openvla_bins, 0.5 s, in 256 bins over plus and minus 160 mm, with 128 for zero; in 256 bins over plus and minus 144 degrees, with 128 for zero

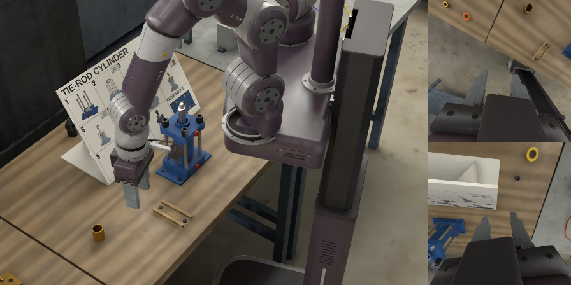R -101 -308 1962, 0 74 67, 36 -62 70, 40. L -162 108 1391, -1 74 68, 29 -65 71, 46. Base. Camera 1321, 0 -74 -67

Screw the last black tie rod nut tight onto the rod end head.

121 100 167 128 95 98 109 128 128 128 128 128 128 125 128 128 128
